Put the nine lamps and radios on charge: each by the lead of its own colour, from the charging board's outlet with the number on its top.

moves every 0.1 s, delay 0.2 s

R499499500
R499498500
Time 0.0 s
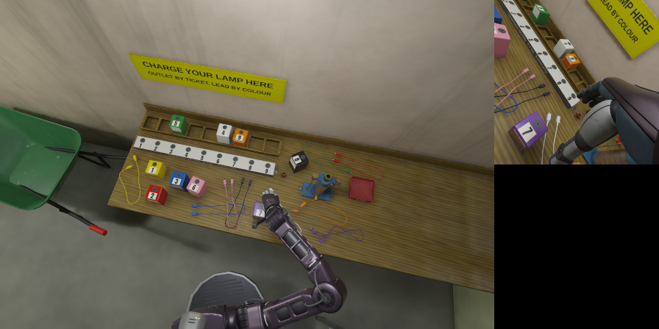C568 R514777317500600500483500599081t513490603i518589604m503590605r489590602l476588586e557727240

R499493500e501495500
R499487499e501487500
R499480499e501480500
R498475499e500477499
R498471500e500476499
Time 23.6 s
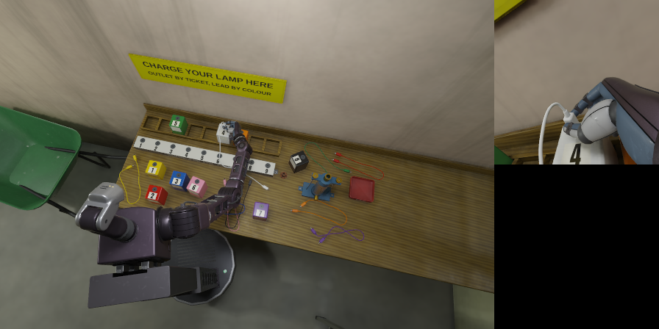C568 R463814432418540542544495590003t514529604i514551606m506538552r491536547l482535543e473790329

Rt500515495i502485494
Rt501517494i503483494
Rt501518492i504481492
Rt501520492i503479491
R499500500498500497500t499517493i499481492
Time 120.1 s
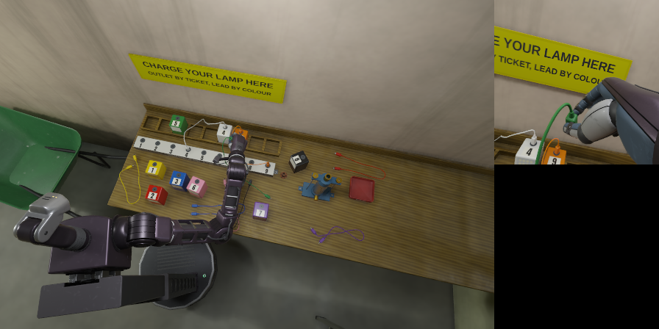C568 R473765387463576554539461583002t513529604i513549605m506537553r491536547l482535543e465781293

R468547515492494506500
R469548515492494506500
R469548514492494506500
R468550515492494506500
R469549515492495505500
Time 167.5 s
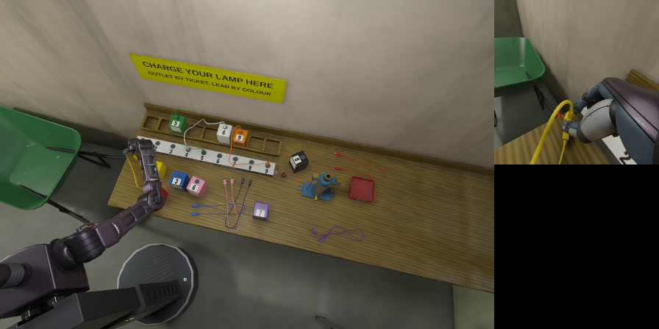C568 R344818395454585475460505591002t516529604i516550605m505538552r492536547l482535543e392782321

R499506497
R500506498502500501500
hold
hold
hold
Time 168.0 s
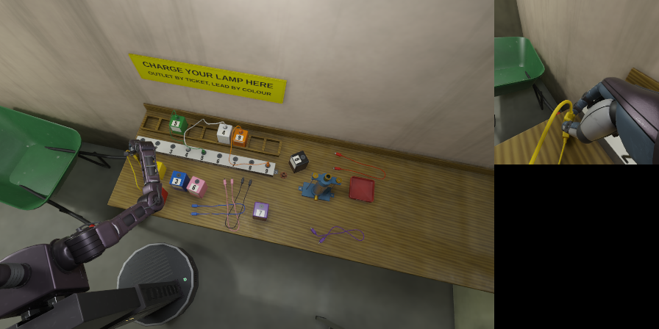C568 R344820395453585477460502591002t516529604i516550605m505538552r492536547l482535543e392784319

R499502498502500500500t502522490i502477489
R499504497503500500500t502524489i502476487
R499505497504500500500
R499504498504500500500i505476488
R499504497504500500500
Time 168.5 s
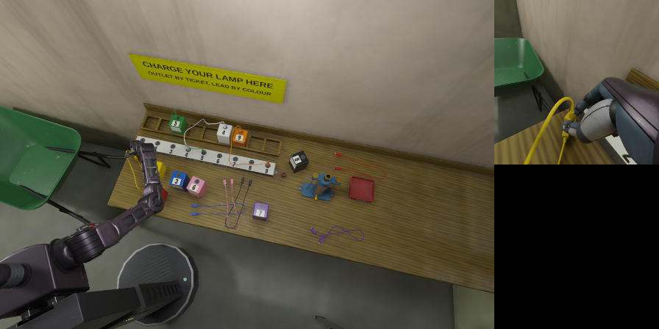C568 R344822394453586480460499591002t517529604i513549605m505538552r492536547l482535543e392785318

R500504497504500500500t500524489
hold
R500501499
hold
hold
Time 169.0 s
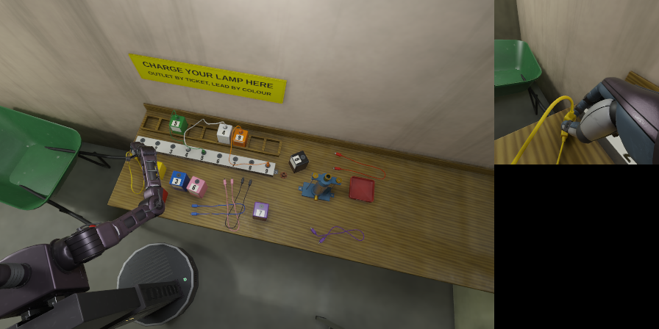C568 R345823394453587484460495591002t517529604i513549605m505538552r492536547l482535543e393786316

Rt499524489
hold
hold
hold
hold
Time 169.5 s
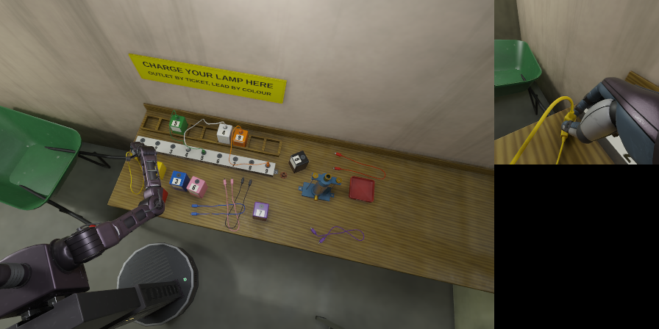C568 R345823394453587484460495591002t517529604i513549605m505538552r492536547l482535543e392786316

Rt498524489i505476488
R499498499t498523490i505477489
R499495500498500500500t498522491i504478490
R499492500497500500500t499521491
R499490501496500499500t500520491i504479490
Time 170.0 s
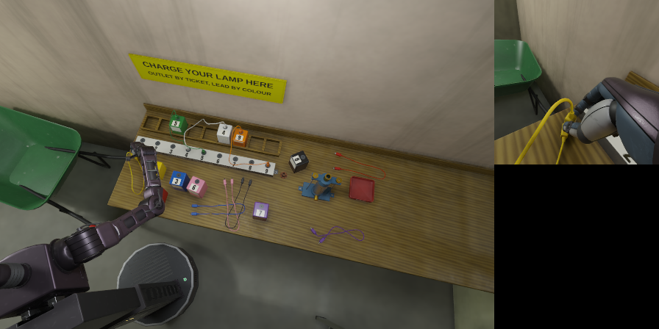C568 R345823394453587483459495591002t514529604i513550605m505538552r492536547l482535543e392786316

R499489501496500499500t502520492
R499489501497500500500t504519492
R499490500497500500500
R499489501496500500500i503480491
R499490501496500499500
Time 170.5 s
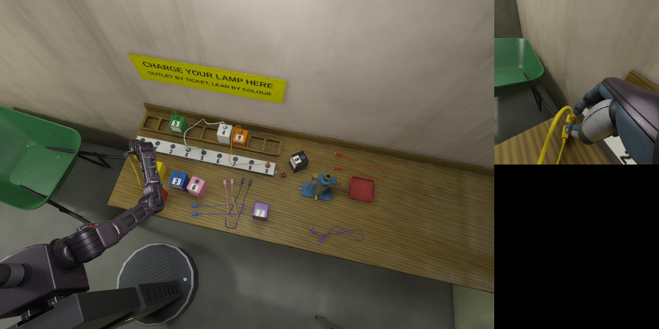C568 R344818395453586478460501591002t511529604i514549605m505538552r492536547l482535543e393783319

R499494500t505520492
hold
hold
Rt505520492
hold
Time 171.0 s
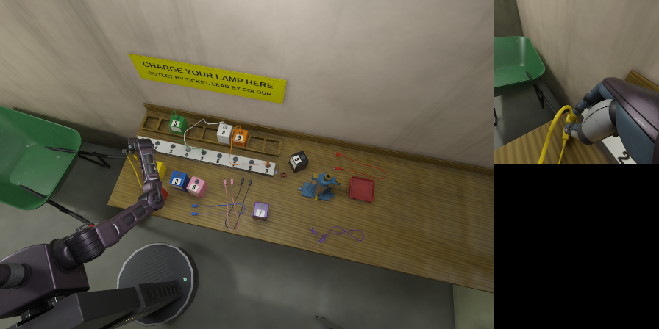C568 R344816395454585475460505591002t512529604i514549605m505538552r492536547l482535543e392782321

hold
hold
hold
hold
R500501499501500505500
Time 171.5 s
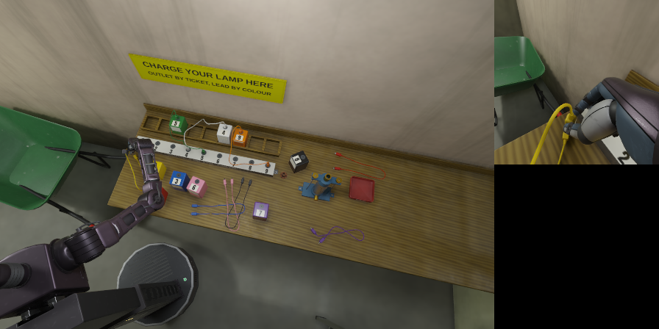C568 R344816395454585475460505591002t513528604i514549605m505538552r492536547l482535543e392782321

R500503499502500509500i503481492
R500504499502500508500
R500504499
R500505499501500501500
R499505498502500501500
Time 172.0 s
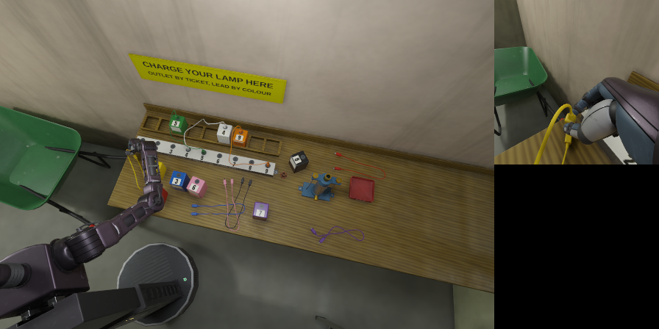C568 R344817395447581477459500591002t513529604i516549605m505538552r492536547l482535543e392783319

R499505498503500501500
R500505498503500501500
R500503498
hold
R499500499
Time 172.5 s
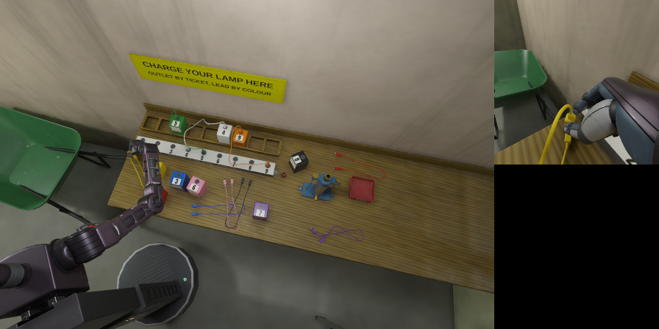C568 R344820395445581479459496591002t513529604i516549605m505538552r492536547l482535543e392785318

Rt505520492
hold
R499500499t505524489i502477488
R500502499501500500500t505525489i502476488
R500504498t505526488i503475487
R500505498501500500500i504476488
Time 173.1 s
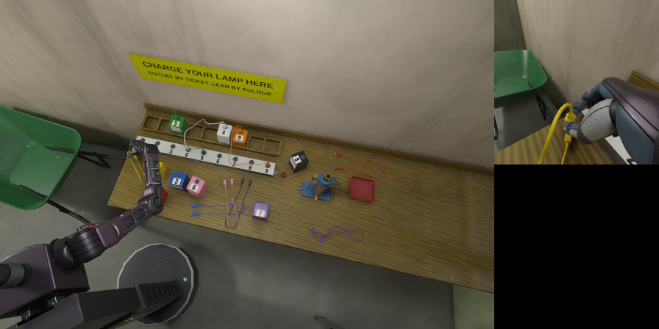C568 R344820395445581480459496591002t514529604i515549605m505538552r492536547l482535543e391785318

R499505498502500501500t502526488
R499505499
R499504499t499525489
hold
hold
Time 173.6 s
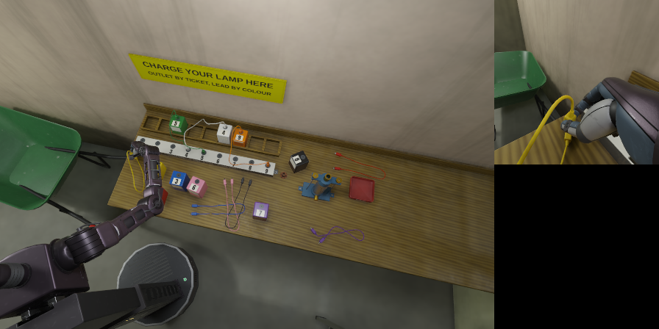C568 R344823394444581481459493591002t518529604i513549605m505538552r492536547l482535543e391786317

hold
hold
hold
Rt498525489i505475488
hold
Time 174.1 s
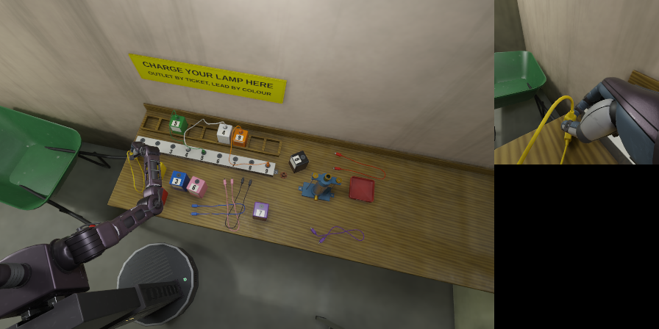C568 R344823394444581481459493591002t518529604i513549605m505538552r492536547l482535543e391786317

hold
R500501499501500500500
R500503498502500500500i505474487
R499505498
R499504499502500501500
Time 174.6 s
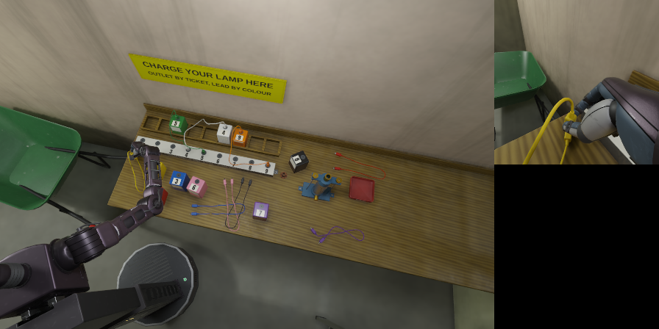C568 R344824395444581482459492591002t515530604i513550605m505538552r492536547l482535543e391787316

R500504499
R500504499502500501500
R500505498
R499505498502500501500
R499505499
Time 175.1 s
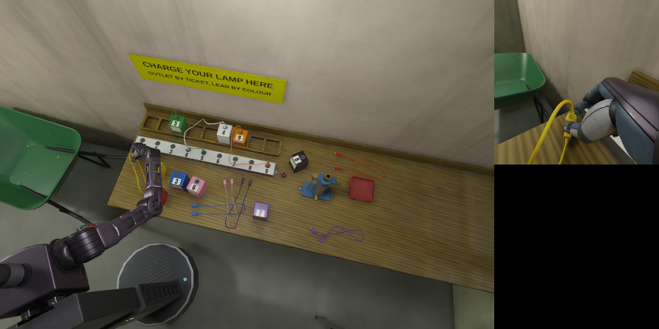C568 R345826394443581484459489591002t514530604i514550605m505538552r492536547l482535543e390788315

R499504499
R500502499501500500500
hold
hold
hold
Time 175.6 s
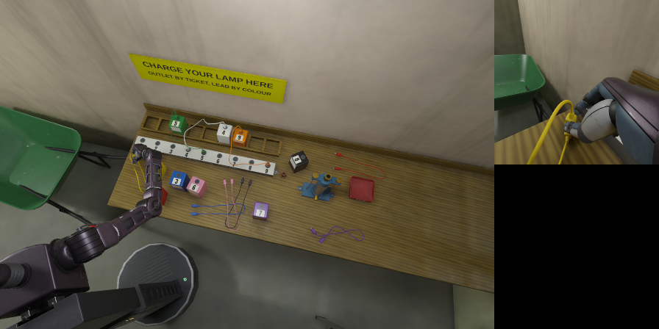C568 R345828394442580486460487591002t513530604i514550605m505538552r492536547l482535543e389788315

R499495499499500499500t502523490i505475488
R499491500498500499500t501522491i504476489
R499488500497500499500t501521491i504477489
R499489500497500499500
R499489500497500499500t503520492i504478490
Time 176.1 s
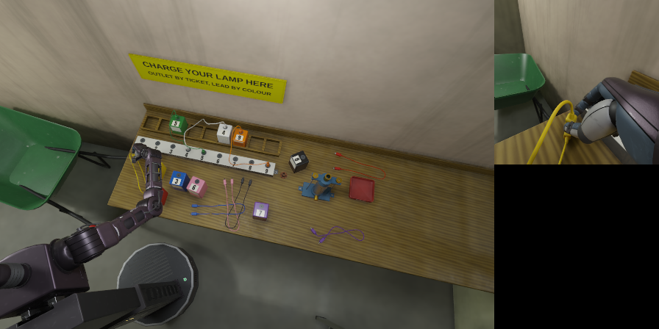C568 R345825394443581483460490591002t512529604i514550605m505538552r492536547l482535543e390787316

R499488500498500499500
R499488500498500499500
R499488500497500499500
R499488500497500499500
R499488500497500498500t505520492i504479490
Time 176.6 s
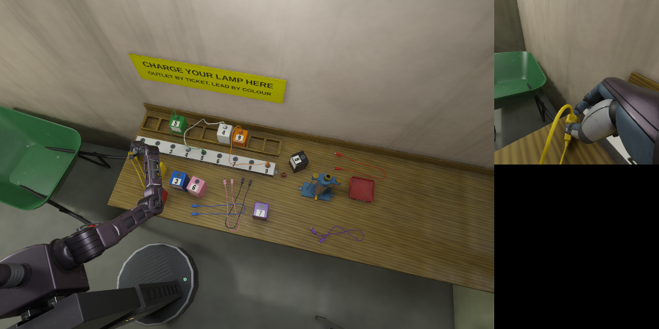C568 R344820395445581480459495591002t511529604i513550605m505538552r492536547l482535543e392785317

R499489500497500498500
R498490500
R499493499
R499496499499500500500
hold
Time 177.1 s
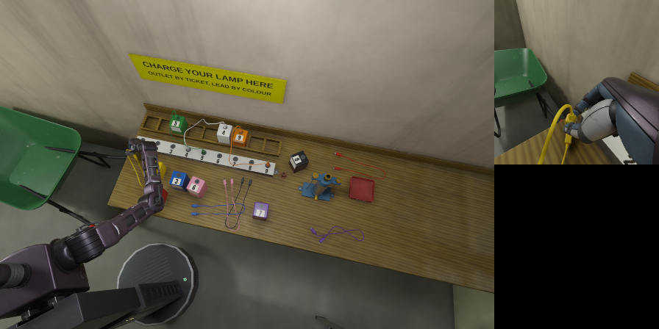C568 R344816395446581477459499591002t512529604i514549605m505538552r492536547l482535543e392783319

hold
R500500499
hold
hold
R499501499502500496500
R499503499503500493500
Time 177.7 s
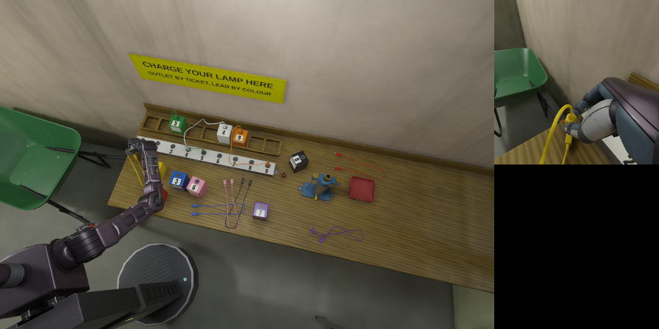C568 R344816395446581476460500591002t512529604i514549605m505538552r492536547l482535543e392783319

R498504499
R499505499
R499505498501500500500
R500505498
R500505498502500500500
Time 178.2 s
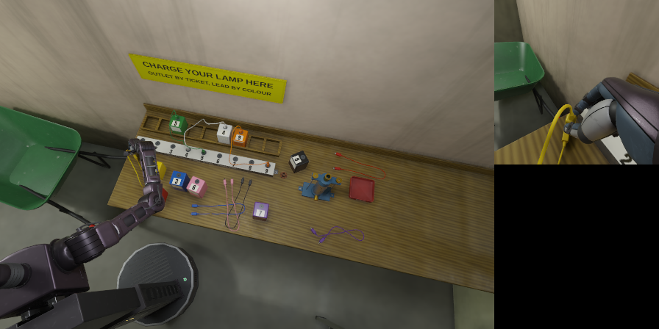C568 R344818395451585479460499591002t512529604i514549605m505538552r492536547l482535543e393784319

R500505499502500501500
R499504499t505520492i503480491
hold
hold
hold
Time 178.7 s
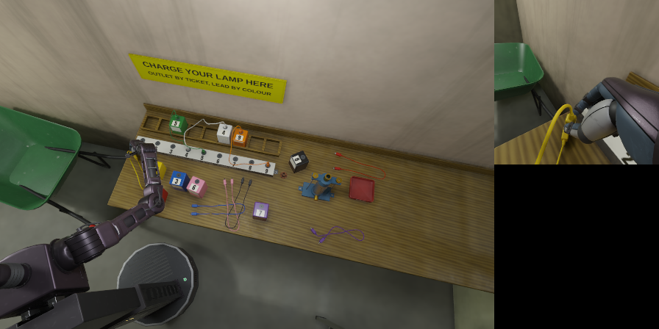C568 R344820395450585481459497591002t513529604i514549605m505538552r492536547l482535543e392785318

hold
hold
hold
hold
hold
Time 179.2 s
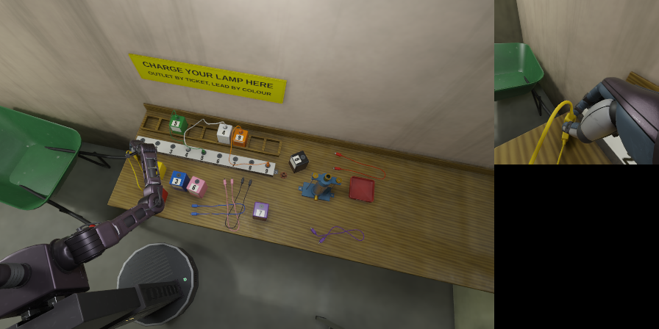C568 R344820395450585481459497591002t515529604i514549605m505538552r492536547l482535543e392785318

R500501498501500500500
R500503498t501524489i504476488
R500505498502500500500t502525488i505475487
R499505499t502526488
R499505498502500501500
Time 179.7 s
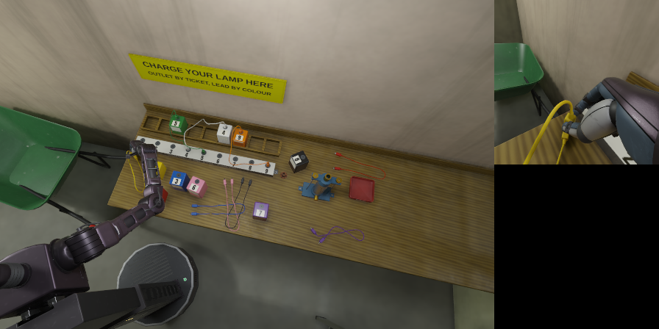C568 R345821395450585482460496591002t515529604i514549605m505538552r492536547l482535543e392785317

R500504498
R500503499
hold
hold
hold
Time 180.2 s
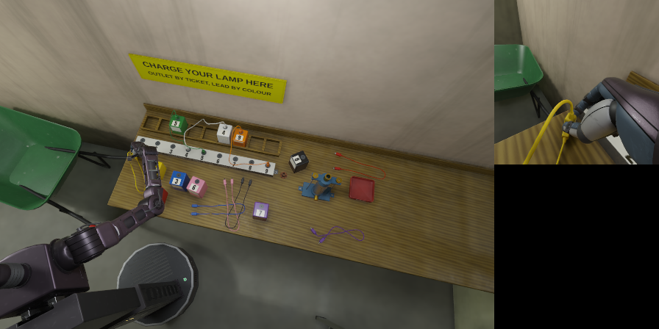C568 R345823394449585483460494591002t515529604i513549605m505538552r492536547l482535543e392786316

Rt501525488
R500497499t501524489i505476488
R500494499499500499500t501523490i505477489
R499491500t501522491
R499489500498500499500i504478490
R499489500t500521491i504479490
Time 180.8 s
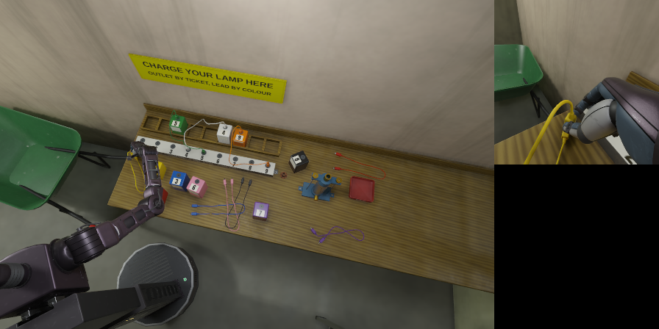C568 R345822394450585483460495591002t514529604i513549605m505538552r492536547l482535543e392785317

R499489500498500499500
R498490500498500499500
R499490500498500499500
R499491499t503520492i503479491
R499494499499500500500
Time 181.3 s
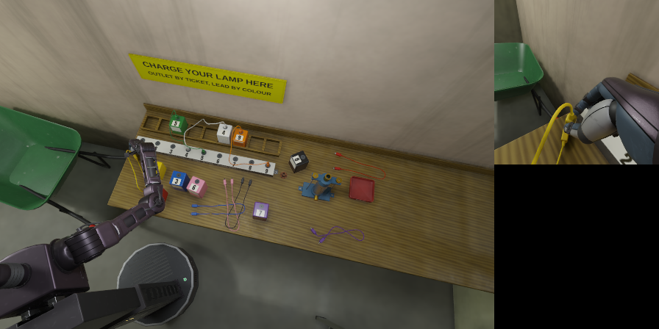C568 R344817395451585480460498591002t512529604i514549605m505538552r492536547l482535543e393784319

R499498499t504520492
hold
hold
hold
R503489497
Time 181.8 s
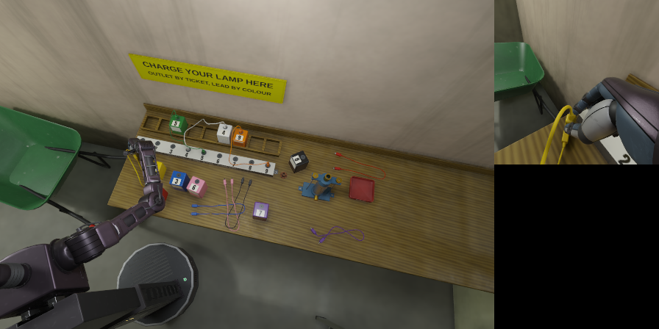C568 R344816395451585479460500591002t512529604i515549606m505538552r492536547l482535543e393783319

R510481493
R526482486t505520492
R540490479
R548497475
R549500474
R543504476
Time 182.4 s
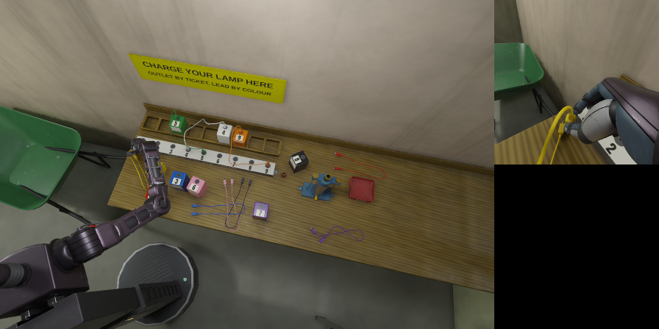C568 R356810390451585479460499592002t513529604i515549606m505538552r492536547l482535543e405781312

R535507480
R522512488
R511514494
R503511498
Rt505520492
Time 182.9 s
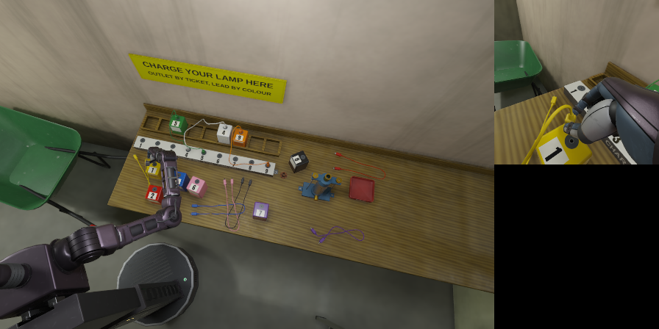C568 R374813381451585479460499592002t513529604i515549606m505538552r492536547l482535543e413781303

hold
hold
hold
hold
hold
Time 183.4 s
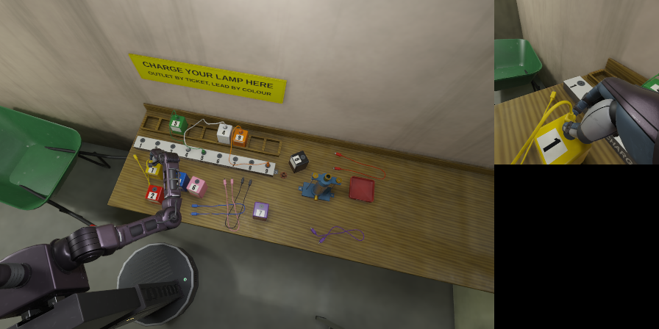C568 R374816381451585479460500591002t515529604i515549606m505538552r492536547l482535543e413781303

hold
R498499500
hold
hold
hold
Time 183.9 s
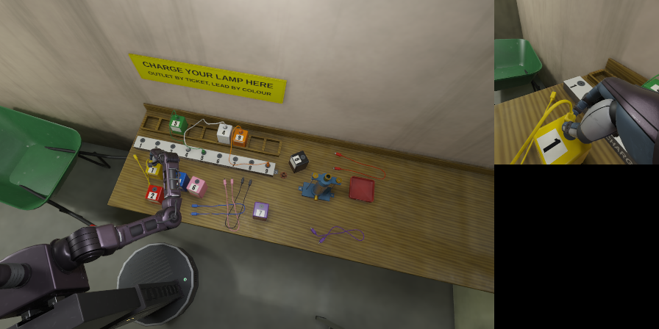C568 R374815381451585479460500591002t516529604i515549606m505538552r492536547l482535543e413781303

R502502499504500502500
R504504499508500503500
R503506499507500503500
R500505499
R499505499501500501500
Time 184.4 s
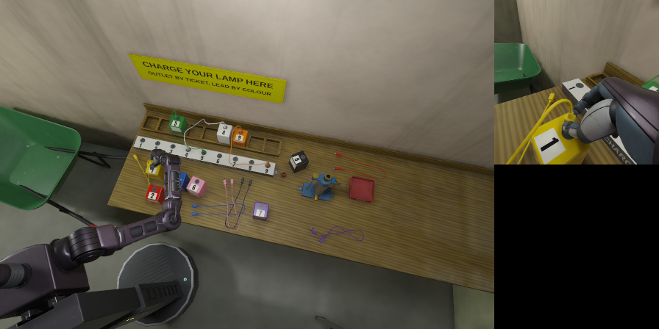C568 R375817381449584485460492591002t516529604i515549606m505538552r492536547l482535543e412783301

R499505499501500500500
R500506499502500500500
R499508499502500500500t500520492
R499508498
hold
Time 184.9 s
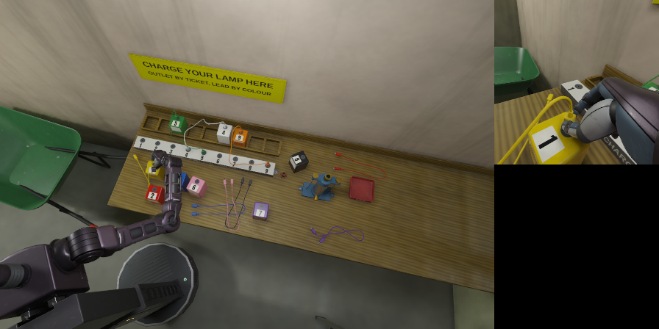C568 R375819381447584488460488591002t517529604i515549606m505538552r492536547l482535543e411785300

hold
R499504499499500500500
hold
hold
hold
